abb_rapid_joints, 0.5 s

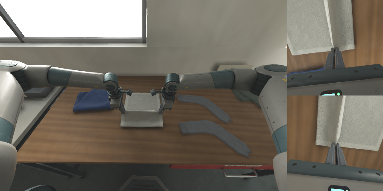R joints 87 32 -104 113 -101 71 -8, 546 -95 866, 5 9 -99, 100 2 6, 4. L joints 89 39 -107 116 -101 69 -10, 540 151 866, 6 -9 -99, -100 -2 -6, 4. Torso joints 718. Base. Head 2 46. Camera 137 3 1444, 69 2 -72, 4 -100 0
T_ROB_R: MoveAbsJ [87.0,31.8,-103.6,112.6,-101.1,71.3,-8.3], vmax, fine, tool0;
T_ROB_R: g_MoveTo 4.4;
T_ROB_L: MoveAbsJ [89.1,38.8,-106.7,115.9,-101.1,69.3,-9.7], vmax, fine, tool0;
T_ROB_L: g_MoveTo 4.5;
Set_torso [717.6];
Set_base [0.0,0.0,0.0];
Set_head [2.0,46.0];

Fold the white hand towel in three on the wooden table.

T_ROB_R: MoveAbsJ [84.6,30.5,-105.4,108.1,-107.8,67.9,-8.8], vmax, fine, tool0;
T_ROB_R: g_MoveTo 0.0;
T_ROB_L: MoveAbsJ [86.1,37.5,-107.9,111.4,-108.1,66.0,-9.9], vmax, fine, tool0;
T_ROB_L: g_MoveTo 0.0;
Set_base [0.0,-0.2,0.0];
Set_head [2.2,46.0];
